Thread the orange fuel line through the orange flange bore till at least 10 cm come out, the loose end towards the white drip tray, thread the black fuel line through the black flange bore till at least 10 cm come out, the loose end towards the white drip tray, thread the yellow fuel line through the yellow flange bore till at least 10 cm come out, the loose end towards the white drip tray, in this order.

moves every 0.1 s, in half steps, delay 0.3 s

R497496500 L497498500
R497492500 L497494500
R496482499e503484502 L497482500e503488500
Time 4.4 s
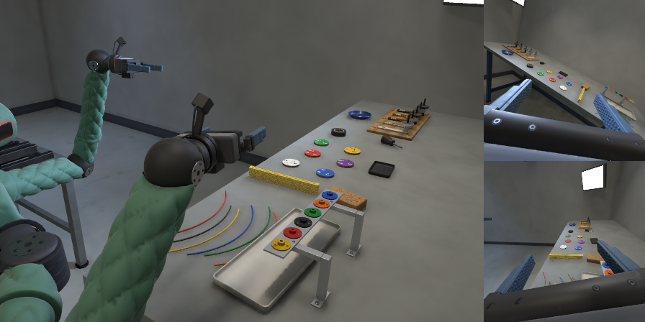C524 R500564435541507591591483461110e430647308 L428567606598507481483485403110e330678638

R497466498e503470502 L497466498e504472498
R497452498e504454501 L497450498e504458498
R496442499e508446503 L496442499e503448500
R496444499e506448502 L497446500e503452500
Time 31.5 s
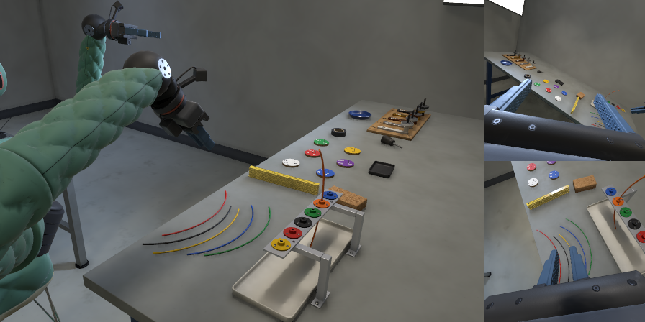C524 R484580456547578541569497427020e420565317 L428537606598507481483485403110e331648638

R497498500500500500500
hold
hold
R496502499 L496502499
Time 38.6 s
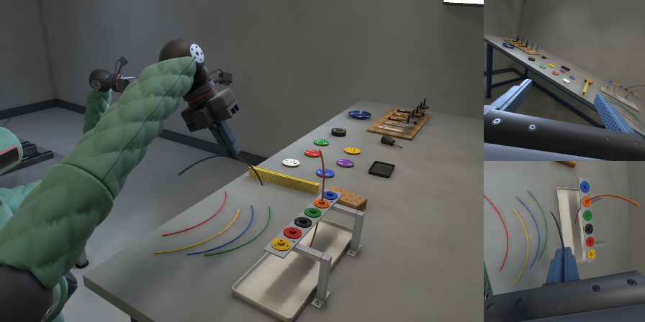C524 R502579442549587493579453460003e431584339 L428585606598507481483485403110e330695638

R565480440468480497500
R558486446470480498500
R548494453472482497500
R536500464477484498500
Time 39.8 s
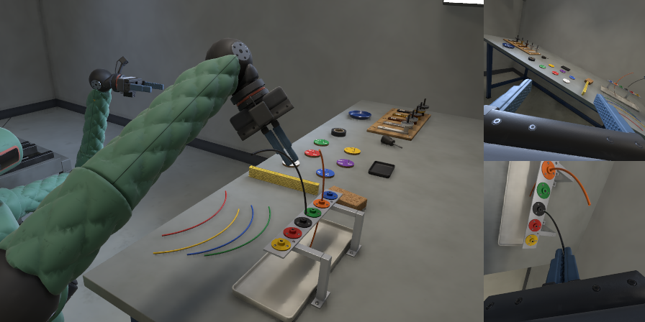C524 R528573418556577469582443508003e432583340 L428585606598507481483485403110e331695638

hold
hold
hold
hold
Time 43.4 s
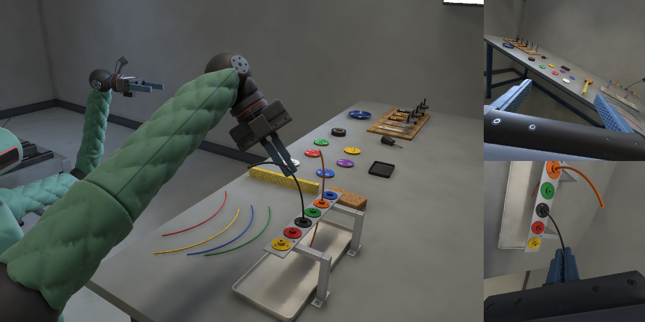C524 R528579418557577470582443509003e433586338 L428585606598507481483485403110e331695638

R499502502496496499500
R502506504490494500500
R507514510484490501500
R510516514480486500500
R510524517476480500500
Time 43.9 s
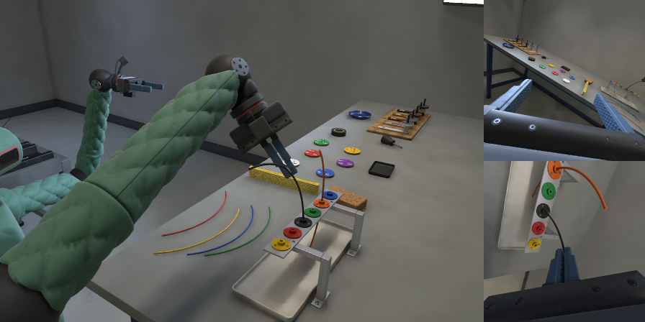C524 R528580419557576469582443511003e433587338 L428585606598507481483485403110e331695638

R511526515473476500500
R511530515472474502500
R511530515472474502500
R510530514473474503500
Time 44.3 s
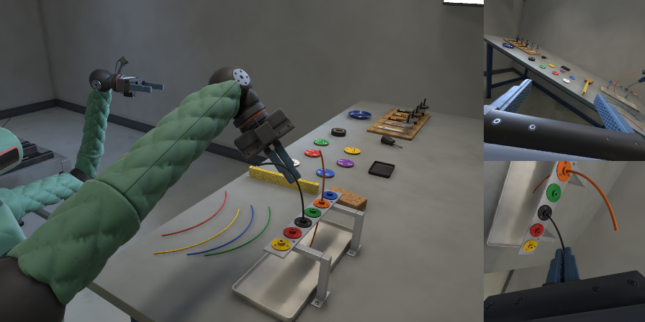C524 R530584421559572465580446525003e434586339 L428585606598507481483485403110e331695638

R508530513472472505500
R507532510474470506500
R506532509474470506500
R504532508475472507500
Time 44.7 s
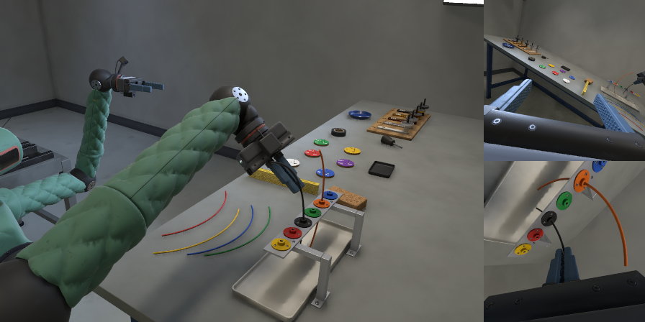C524 R533591425566566462573457552003e436587339 L428585606598507481483485403110e331695638

R503532510477472508500
R503532507479470509500
R500530503479470509500
R500528500481474509500
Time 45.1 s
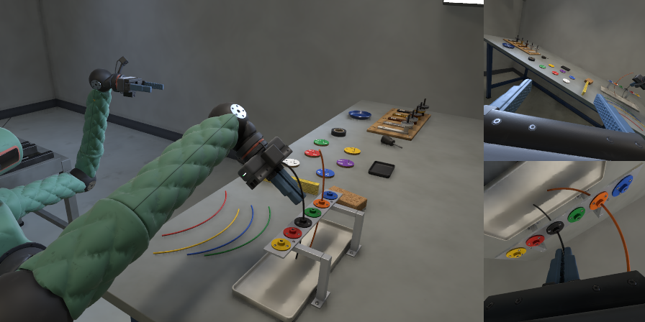C524 R535598426570562464564470571003e437589338 L428585606598507481483485403110e331695638

R499520502487480508500
R497516500490486507500
R497510500492490504500
R497504500496494502500
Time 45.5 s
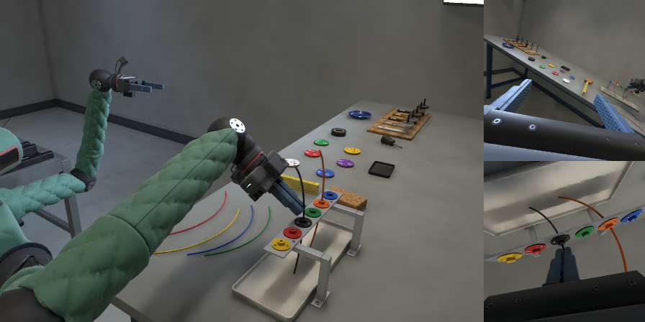C524 R536605427572562470547487587003e437594335 L428585606598507481483485403110e331695638

hold
hold
R498496499500500500517
hold
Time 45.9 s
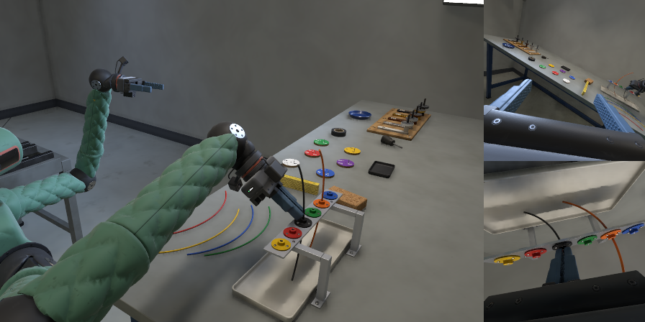C524 R536608427573563472542492590003e437595334 L428585606598507481483485403110e331696638

hold
R496496499
hold
hold
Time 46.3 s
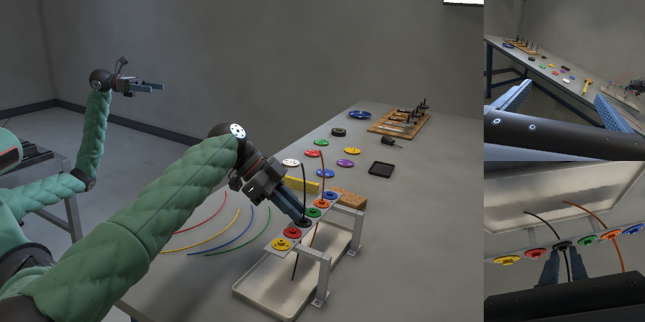C524 R536608427572563472542492590020e437595334 L428585606598507481483485403110e331696638

hold
R485488504506506502500
R473482510515512503500
R462478515522518503500
R457482516527522507500
R455488515530524506500
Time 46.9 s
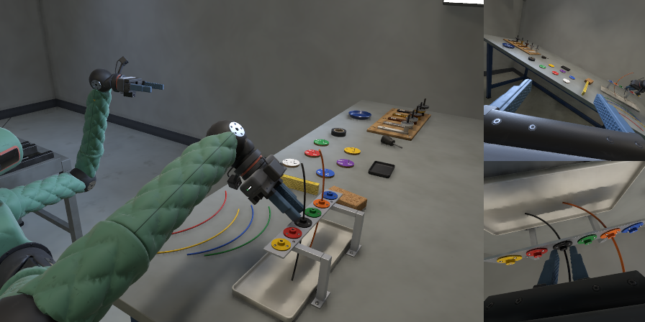C524 R534607428571564472544490589020e437595334 L428585606598507481483485403110e330695638

R458494514531524508500
R460498515531526508500
R461500517531526508500
R461502517530524506500
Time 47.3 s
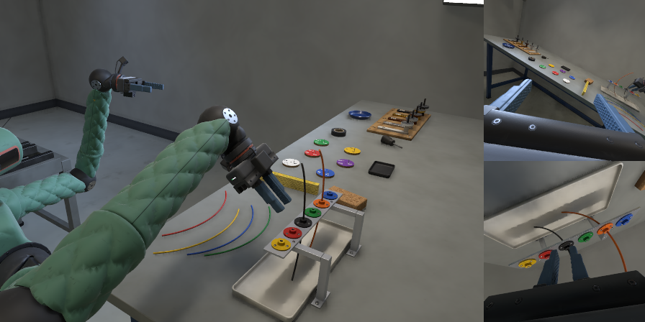C524 R526604431564572474558476578020e437593335 L428585606598507481483485403110e331695638

R464504513531524508500
R465508514531524508500
R467508516531524508500
R467510516531524508500
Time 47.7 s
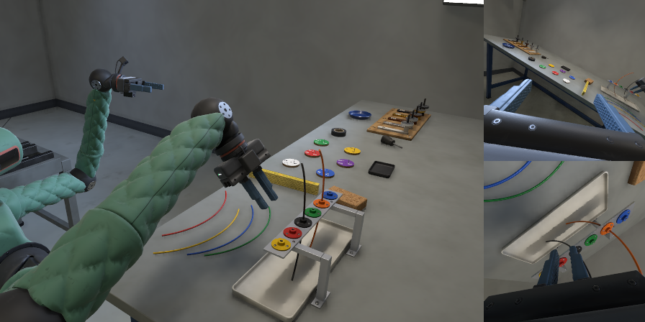C524 R519605435557580480572464560020e437594335 L428585606598507481483485403110e331695638

R466510513531526508500
R468510514531526508500
R470510515531524508500
R470512515531524508500
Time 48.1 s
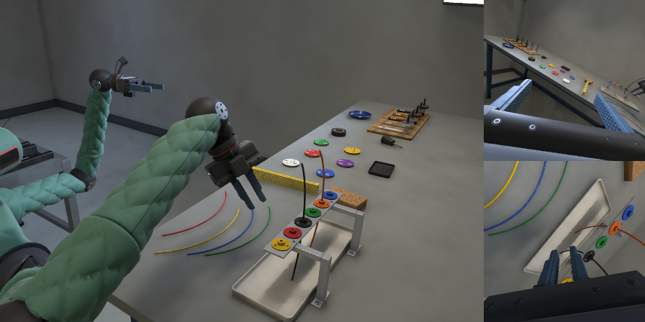C524 R513607438550586490582457537020e437596333 L428585606598507481483485403110e331695638

R471514514530524506500
R471514514530524506500
R470514515531524508500
R472514515531524508500
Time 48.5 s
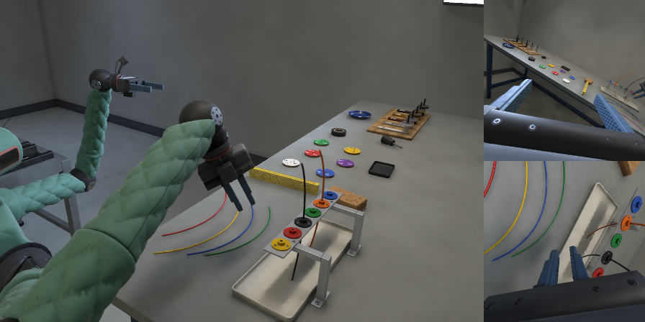C524 R507610441544590501589456512020e437600330 L428585606598507481483485403110e331695638

R472516515531524508500
R474516513531524508500
R474516513531524508500
R475518514530524506500
